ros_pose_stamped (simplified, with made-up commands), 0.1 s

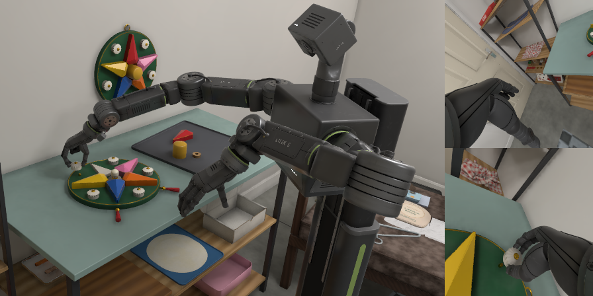R 665 -414 61, 0 0 -100, 98 -19 0, 29, tips 14 18 104, 21 61 106, 6 59 105, -9 36 47, -18 35 43. L 408 178 259, 0 0 -100, -100 0 0, 81, tips 13 10 103, 18 -89 104, 3 -90 105, -11 -90 102, -24 -88 86. Base. Camera 684 1003 831, -31 -84 -44, -95 30 10
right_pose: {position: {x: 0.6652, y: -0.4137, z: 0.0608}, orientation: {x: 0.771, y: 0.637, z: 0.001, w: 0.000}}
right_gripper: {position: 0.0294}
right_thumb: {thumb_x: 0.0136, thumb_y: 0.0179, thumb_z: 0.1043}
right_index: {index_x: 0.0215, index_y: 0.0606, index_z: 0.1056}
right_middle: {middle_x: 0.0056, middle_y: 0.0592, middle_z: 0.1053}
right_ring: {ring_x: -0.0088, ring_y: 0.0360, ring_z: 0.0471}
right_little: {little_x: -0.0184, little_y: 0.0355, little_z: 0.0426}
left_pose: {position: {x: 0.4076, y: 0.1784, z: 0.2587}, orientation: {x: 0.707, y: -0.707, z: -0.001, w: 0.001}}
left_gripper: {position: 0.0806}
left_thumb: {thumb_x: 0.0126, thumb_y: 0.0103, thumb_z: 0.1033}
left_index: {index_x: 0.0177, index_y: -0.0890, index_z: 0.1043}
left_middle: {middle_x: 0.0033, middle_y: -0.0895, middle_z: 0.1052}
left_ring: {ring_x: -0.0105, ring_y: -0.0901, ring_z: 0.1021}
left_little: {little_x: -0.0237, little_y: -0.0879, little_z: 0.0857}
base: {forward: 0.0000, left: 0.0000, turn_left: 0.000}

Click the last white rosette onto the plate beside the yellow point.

right_pose: {position: {x: 0.6647, y: -0.4131, z: 0.0595}, orientation: {x: 0.771, y: 0.637, z: 0.001, w: 0.001}}
right_gripper: {position: 0.0145}
right_thumb: {thumb_x: 0.0173, thumb_y: 0.0511, thumb_z: 0.0912}
right_index: {index_x: 0.0181, index_y: 0.0409, index_z: 0.0996}
right_middle: {middle_x: 0.0041, middle_y: 0.0428, middle_z: 0.0981}
right_ring: {ring_x: -0.0090, ring_y: 0.0362, ring_z: 0.0470}
right_little: {little_x: -0.0181, little_y: 0.0355, little_z: 0.0426}
left_pose: {position: {x: 0.4077, y: 0.1785, z: 0.2586}, orientation: {x: 0.707, y: -0.707, z: 0.000, w: 0.000}}
